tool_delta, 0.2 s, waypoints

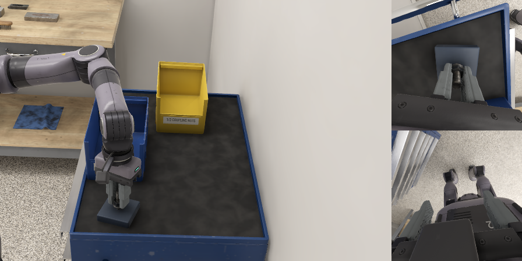R -485 613 889, 0 100 0, -68 0 -73, 94. L -123 810 901, 0 100 -1, -91 1 42, 20. Camera 858, 4 55 83, 100 -7 0

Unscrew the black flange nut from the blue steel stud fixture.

R501500500 L500500504499500441480
